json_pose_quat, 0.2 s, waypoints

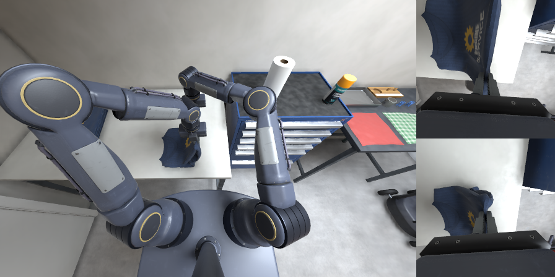R 561 63 1018, -1 -7 -100, 4 -100 7, 5. L 394 57 1018, 6 -7 -100, 4 -100 7, 9. Base. Head 0 57. Camera 44 1 1587, 54 0 -84, 0 -100 0
{"right": {"position": [0.561, 0.063, 1.018], "rotation": [0.035, 0.999, 0.020, -0.008], "gripper": 0.005}, "left": {"position": [0.394, 0.057, 1.018], "rotation": [0.034, 0.999, 0.022, 0.027], "gripper": 0.009}, "base": [0.000, 0.000, 0.000], "head": [0.000, 0.999]}

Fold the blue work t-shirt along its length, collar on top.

{"right": {"position": [0.560, 0.061, 1.029], "gripper": 0.004}, "left": {"position": [0.393, 0.056, 1.030], "rotation": [0.035, 0.999, 0.022, 0.028], "gripper": 0.008}}
